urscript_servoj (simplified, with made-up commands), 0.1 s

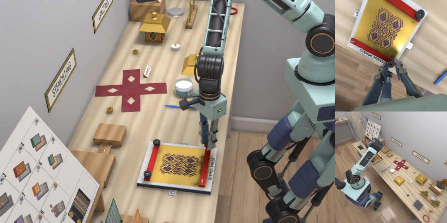R joints 29 50 64 116 -58 54 -138, 438 149 66, 0 0 -100, 42 -91 0, 23. Torso joints 358. Base. Camera 739 1319 1157, -11 -77 -63, -99 17 -3
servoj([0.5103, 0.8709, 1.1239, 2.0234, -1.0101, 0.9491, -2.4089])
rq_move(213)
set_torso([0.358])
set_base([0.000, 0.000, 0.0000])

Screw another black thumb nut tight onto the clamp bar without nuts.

servoj([0.5039, 0.8763, 1.1133, 2.0257, -1.0197, 0.9402, -2.4026])
rq_move(226)
